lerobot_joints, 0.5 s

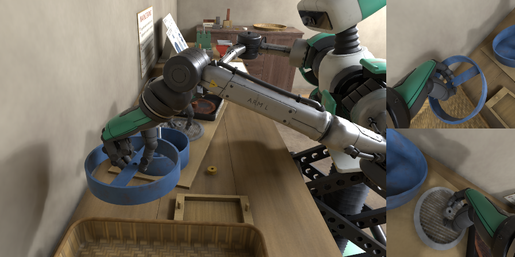R joints 109 20 -97 97 56 -81 87, 581 20 31, -1 -1 -100, 99 -11 -1, 37, tips 15 21 124, 24 73 125, 6 72 125, -10 40 66, -21 39 59. L joints 143 81 -110 89 94 -70 2, 568 471 184, 1 0 -100, -100 10 -1, 19, tips 15 -30 124, 24 -64 125, 6 -64 124, -10 -43 56, -22 -42 51. Torso joints 138. Base. Camera 391 866 486, 15 -87 -48, -98 -18 2
{"right_j1.pos": 109.4, "right_j2.pos": 20.0, "right_j3.pos": -96.7, "right_j4.pos": 96.6, "right_j5.pos": 56.2, "right_j6.pos": -81.1, "right_j7.pos": 87.0, "right_grip.pos": 38, "right_thumb_x.pos": 15.2, "right_thumb_y.pos": 20.9, "right_thumb_z.pos": 124.0, "right_index_x.pos": 23.6, "right_index_y.pos": 72.7, "right_index_z.pos": 125.0, "right_middle_x.pos": 6.3, "right_middle_y.pos": 72.5, "right_middle_z.pos": 125.3, "right_ring_x.pos": -10.3, "right_ring_y.pos": 40.2, "right_ring_z.pos": 65.7, "right_little_x.pos": -21.4, "right_little_y.pos": 38.8, "right_little_z.pos": 59.2, "left_j1.pos": 143.4, "left_j2.pos": 81.3, "left_j3.pos": -110.3, "left_j4.pos": 88.8, "left_j5.pos": 94.0, "left_j6.pos": -69.6, "left_j7.pos": 1.6, "left_grip.pos": 20, "left_thumb_x.pos": 14.6, "left_thumb_y.pos": -30.0, "left_thumb_z.pos": 123.8, "left_index_x.pos": 23.7, "left_index_y.pos": -63.7, "left_index_z.pos": 124.6, "left_middle_x.pos": 5.9, "left_middle_y.pos": -63.8, "left_middle_z.pos": 124.4, "left_ring_x.pos": -10.2, "left_ring_y.pos": -42.8, "left_ring_z.pos": 56.1, "left_little_x.pos": -22.1, "left_little_y.pos": -42.2, "left_little_z.pos": 50.7, "t1.pos": 138.5, "forward.pos": 0.0, "left.pos": 0.0, "turn_left.pos": 0.0}

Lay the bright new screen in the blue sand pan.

{"right_j1.pos": 109.6, "right_j2.pos": 20.1, "right_j3.pos": -96.8, "right_j4.pos": 96.8, "right_j5.pos": 56.3, "right_j6.pos": -81.1, "right_j7.pos": 87.2, "right_grip.pos": 22, "right_thumb_x.pos": 15.3, "right_thumb_y.pos": 30.9, "right_thumb_z.pos": 124.0, "right_index_x.pos": 23.6, "right_index_y.pos": 62.7, "right_index_z.pos": 125.0, "right_middle_x.pos": 6.3, "right_middle_y.pos": 61.5, "right_middle_z.pos": 125.3, "right_ring_x.pos": -10.4, "right_ring_y.pos": 40.2, "right_ring_z.pos": 65.8, "right_little_x.pos": -21.2, "right_little_y.pos": 39.4, "right_little_z.pos": 58.6, "left_j1.pos": 143.6, "left_j2.pos": 81.3, "left_j3.pos": -110.2, "left_j4.pos": 88.9, "left_j5.pos": 94.0, "left_j6.pos": -69.9, "left_j7.pos": 1.6, "left_grip.pos": 4, "left_thumb_x.pos": 16.1, "left_thumb_y.pos": -48.2, "left_thumb_z.pos": 117.7, "left_index_x.pos": 22.5, "left_index_y.pos": -54.5, "left_index_z.pos": 121.8, "left_middle_x.pos": 5.3, "left_middle_y.pos": -54.1, "left_middle_z.pos": 120.0, "left_ring_x.pos": -10.6, "left_ring_y.pos": -42.2, "left_ring_z.pos": 56.0, "left_little_x.pos": -21.7, "left_little_y.pos": -42.2, "left_little_z.pos": 50.6, "t1.pos": 138.1, "forward.pos": 0.0, "left.pos": 0.0, "turn_left.pos": 0.0}
